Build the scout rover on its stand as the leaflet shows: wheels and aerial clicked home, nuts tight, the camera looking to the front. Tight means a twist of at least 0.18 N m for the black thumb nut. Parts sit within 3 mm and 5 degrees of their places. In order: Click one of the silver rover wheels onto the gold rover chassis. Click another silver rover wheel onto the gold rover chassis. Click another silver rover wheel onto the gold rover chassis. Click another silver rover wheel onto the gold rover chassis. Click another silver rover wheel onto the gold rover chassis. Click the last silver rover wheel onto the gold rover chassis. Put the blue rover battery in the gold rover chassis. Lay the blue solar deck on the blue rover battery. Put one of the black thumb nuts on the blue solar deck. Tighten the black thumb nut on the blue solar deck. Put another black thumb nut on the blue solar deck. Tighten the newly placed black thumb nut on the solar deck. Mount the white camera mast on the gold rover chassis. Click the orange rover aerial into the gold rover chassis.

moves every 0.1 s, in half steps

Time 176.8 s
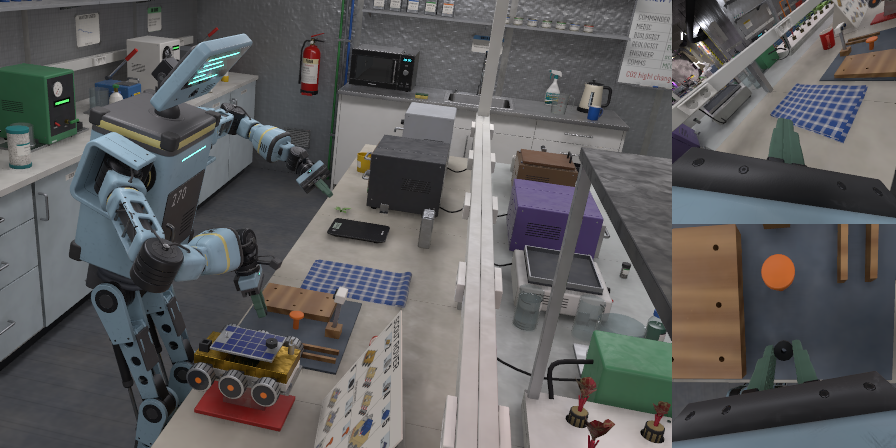C521 R471722652535594498496500400024e414661587 L515683786558532425429564472000e417642861

R494424442502516504500
R488432420504520505500
R486438409504522505500
R486440406502524507500
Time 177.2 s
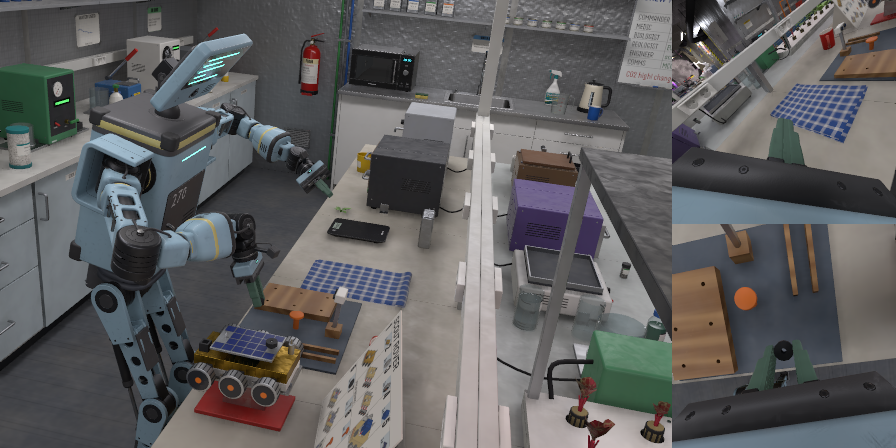C521 R469707637531595496483502401024e403652579 L515683786558532425429564472000e417642861

R486442406502524507500
R488446407504524505500
R486450403504524505500
R485452401502526507500
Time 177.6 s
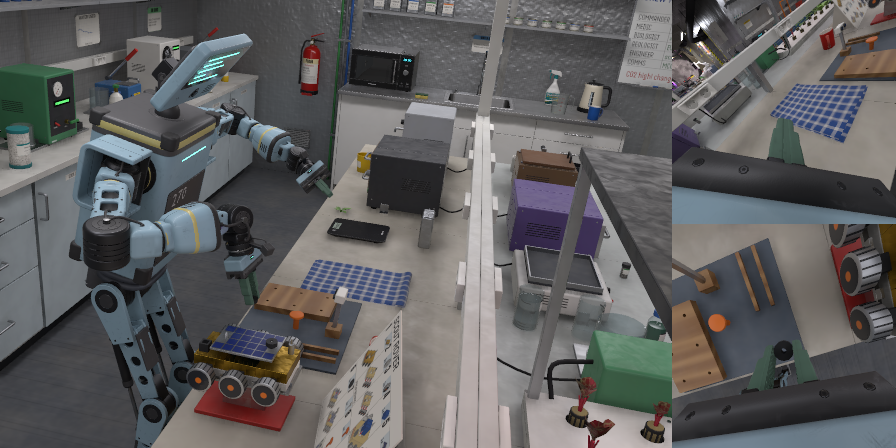C521 R466695617526596494466503406024e389645574 L515683786558532425429564472000e417642861

R485454401502526507500
R485458401502526507500
R484462399502526507500
R483464397504528505500
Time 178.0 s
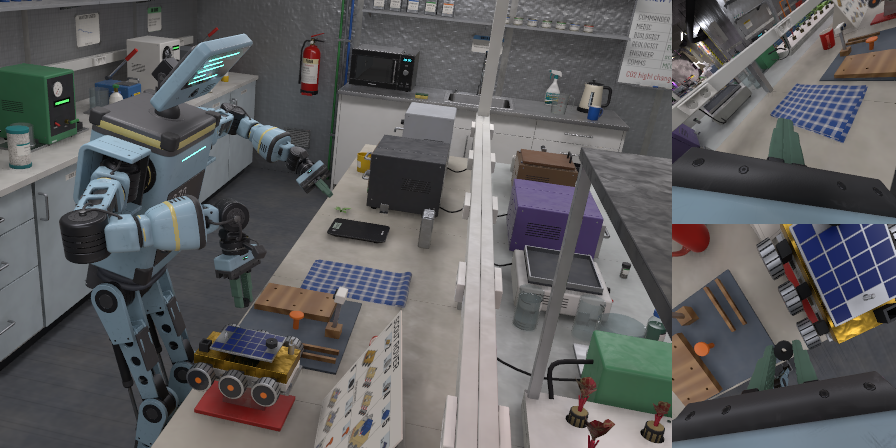C521 R463686595520598492448503415024e380642573 L515683786558532425429564472000e417642861

R485468395504528505500
R483472397502526507500e486486499
R485478408502524507500
R487486422502520504500
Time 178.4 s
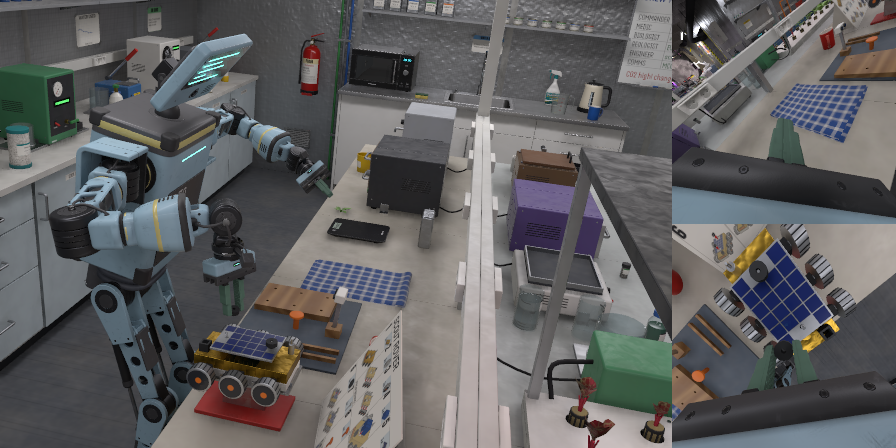C521 R460680573514599491432503427024e376639573 L515683786558532425429564472000e417642861

R492504448500514503500
R496518472499508502500
R499520489
R500512497
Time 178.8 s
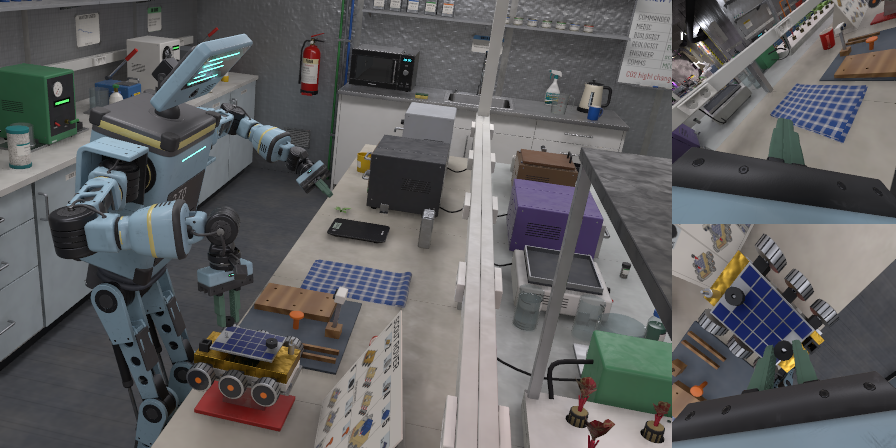C521 R459682565512599491427503432024e376640573 L515683786558532425429564472000e417642861

R500506500
hold
hold
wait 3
R499508502500500503500
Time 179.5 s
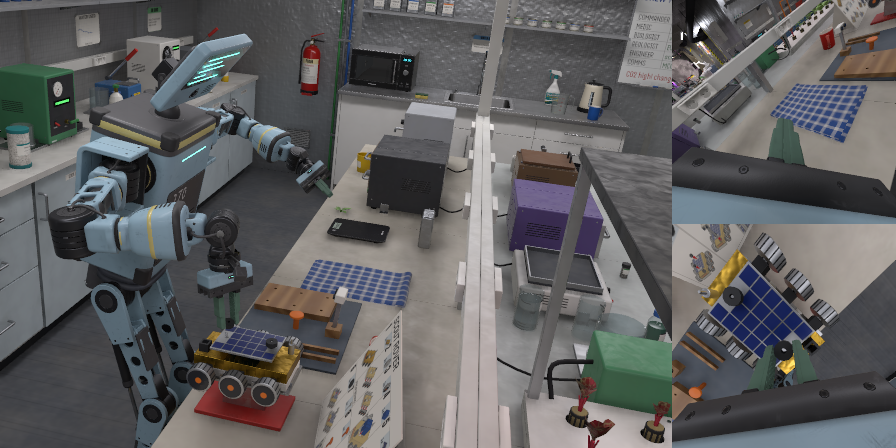C521 R459683565512599491427503431024e376640573 L515683786558532425429564472000e417642861

R499514502501500506500
R499514502
R500510500
R498510499
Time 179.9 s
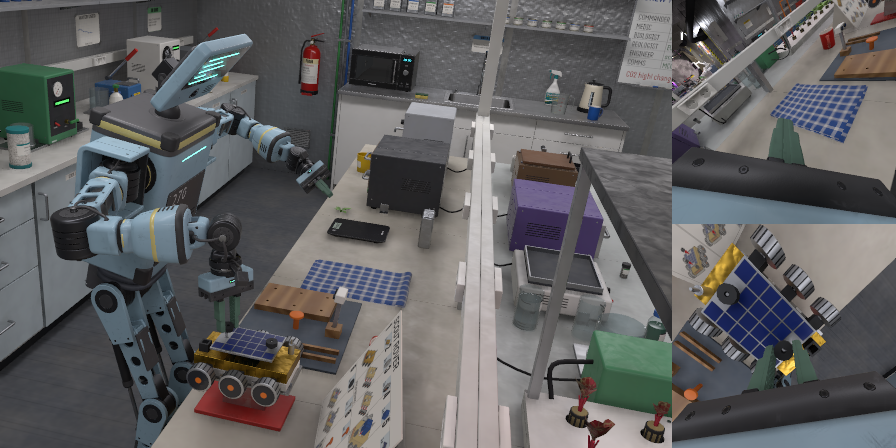C521 R459686566510599491427501431024e377640573 L515683786558532425429564472000e417642861

R500508500
R499504502
R498502503
R495502504
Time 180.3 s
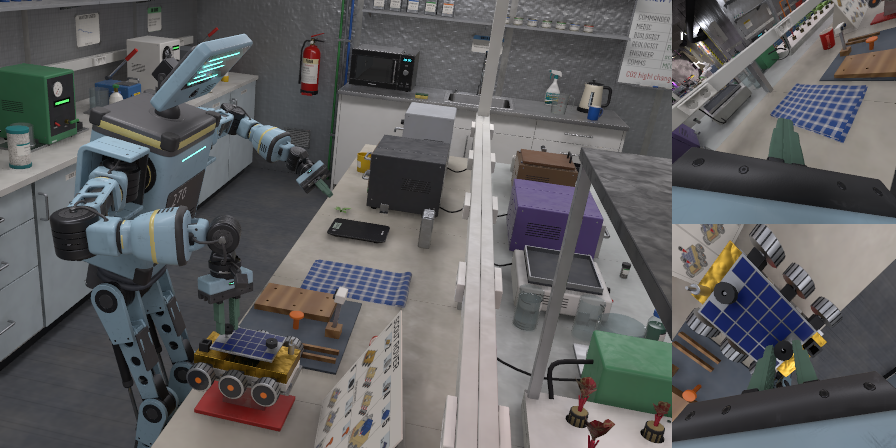C521 R459687566510599491427501431024e376640573 L515683786558532425429564472000e417642861

R496502505498500499500
R498502503492500494500
R498504503485500486500
R498504503481500483500
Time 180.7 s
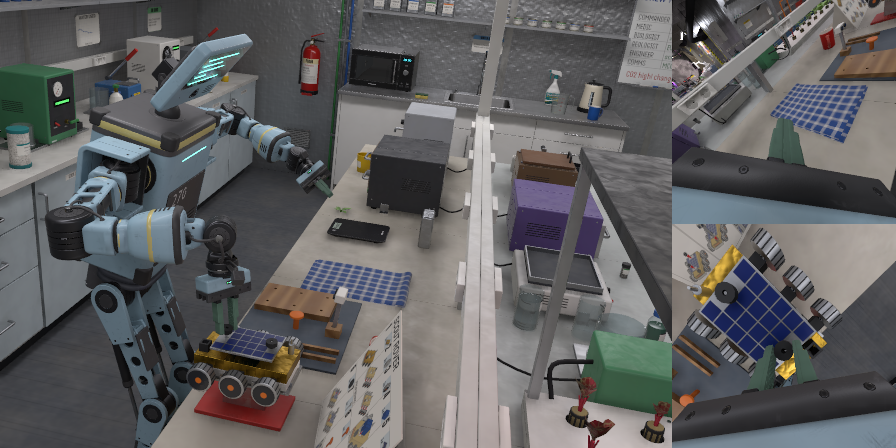C521 R458687566515598484427501432024e373640573 L515683786558532425429564472000e417642861

R499506502481500483500
R499508502490500490500
R500510500
hold
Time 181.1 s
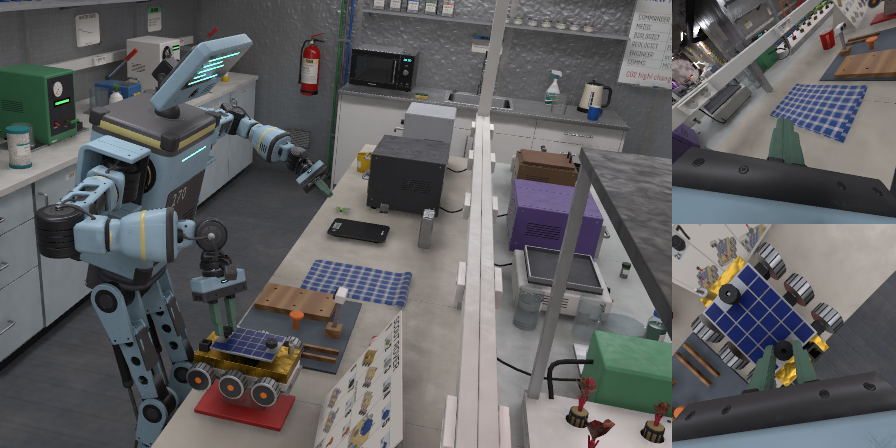C521 R458689566523594476427501432024e368640573 L515683786558532425429564472000e417642861

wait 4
R502500501
hold
hold
R500500503500498500513
hold
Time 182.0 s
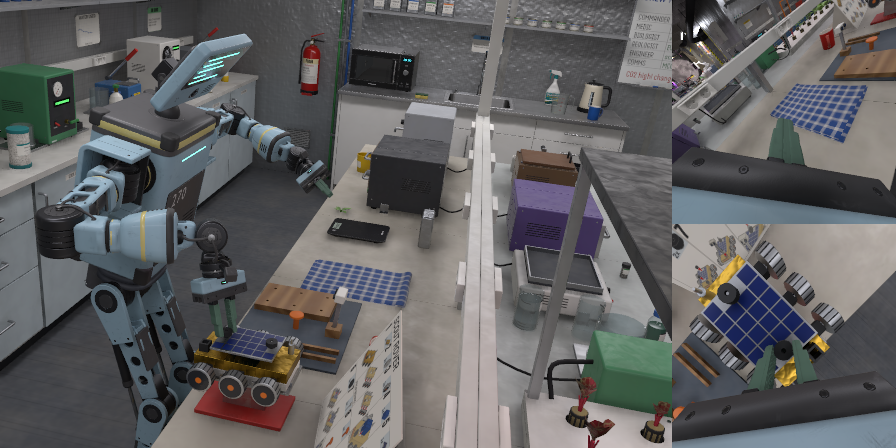C521 R458689566524594476427501432027e368640573 L515683786558532425429564472000e417642861

hold
hold
R501500498500498503500
R501500498504494505500
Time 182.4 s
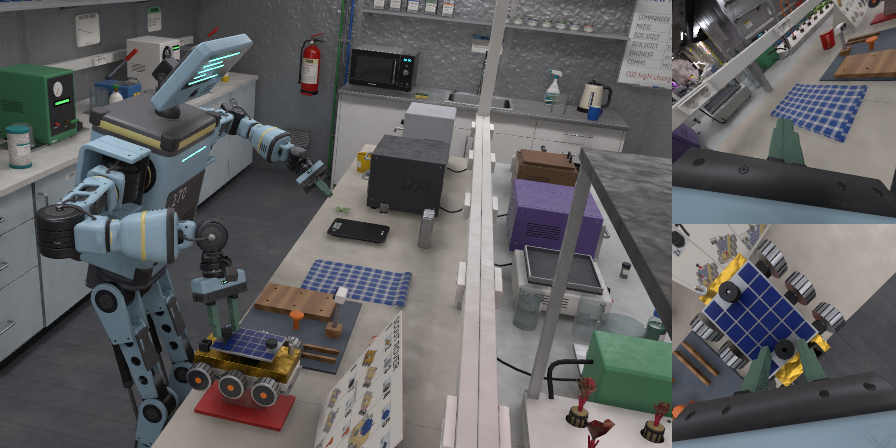C521 R458689567523594477428500431037e369640573 L515683786558532425429564472000e417642861

R500502500508490509500
R499502502512484514500
R502502501514480518500
R502502501517478521500
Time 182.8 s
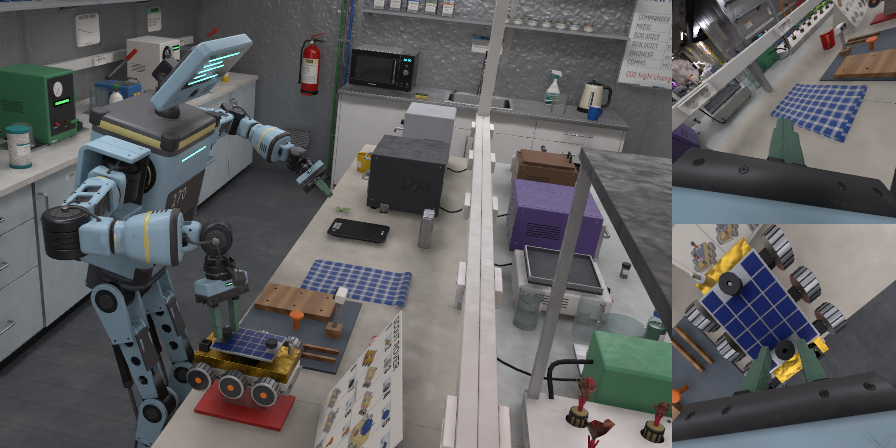C521 R458689567516598486436499423037e373641573 L515683786558532425429564472000e417642861

R500502500517478521500
R500502500514480518500
R499502502511484516500
R499500502509488512500
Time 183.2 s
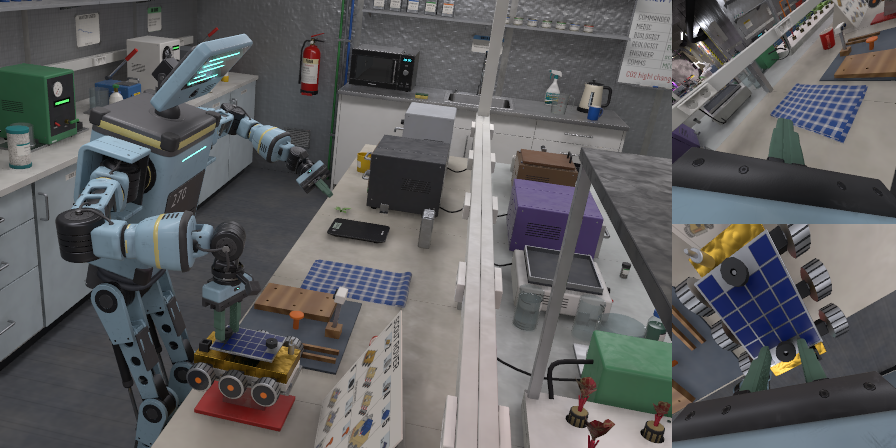C521 R459690567504600498448500414037e380642573 L515683786558532425429564472000e417642861

R500500500504474508500
R500500497502446504500
R500500500502424501500
R500500500502416501500e500494500
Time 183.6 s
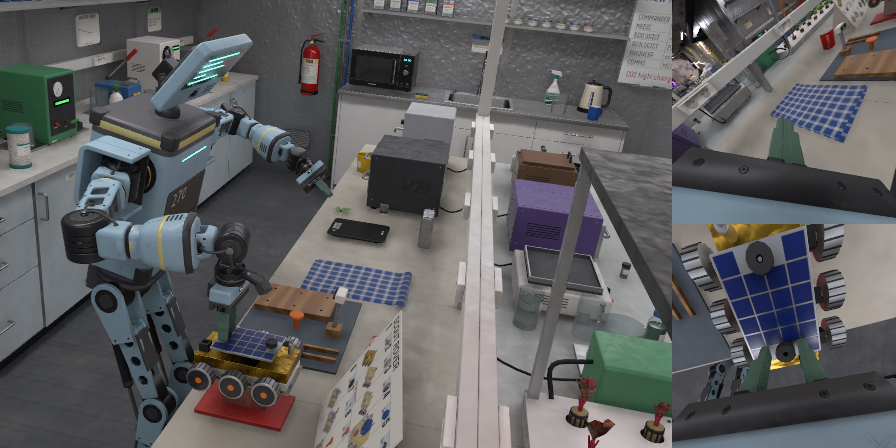C521 R459690567500600500481500402037e382642573 L515683786558532425429564472000e417642861

R500502500502414501500
R500500500503416500500
R500500500503434500500
R500500500500466500500
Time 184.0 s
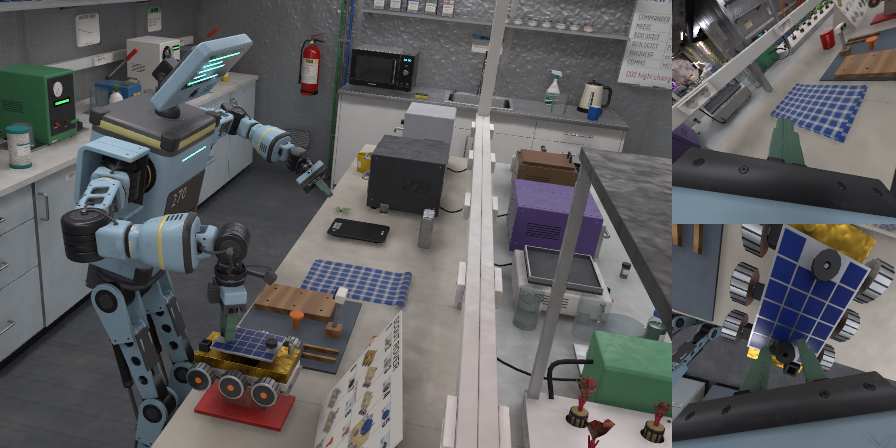C521 R459690567500600500538500408037e382641573 L515683786558532425429564472000e417642861

hold
hold
R500500500500502500482
hold
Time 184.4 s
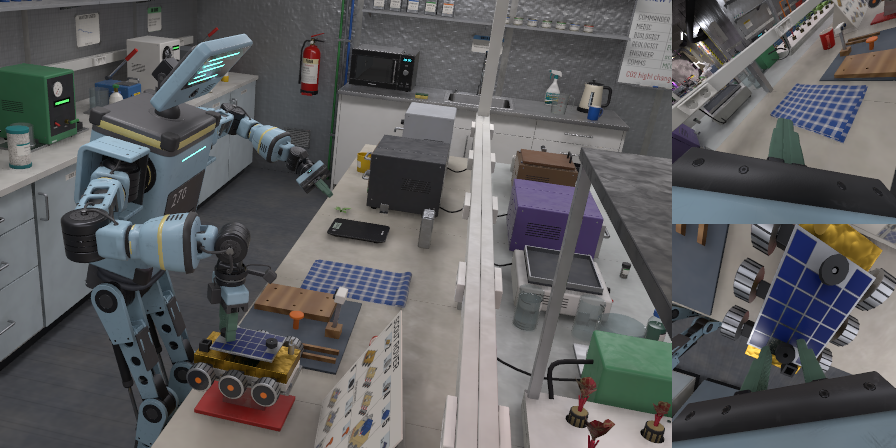C521 R459690567500600500542500409029e382641573 L515683786558532425429564472000e417642861

hold
hold
R499500502500522500500
R499500502500562500493
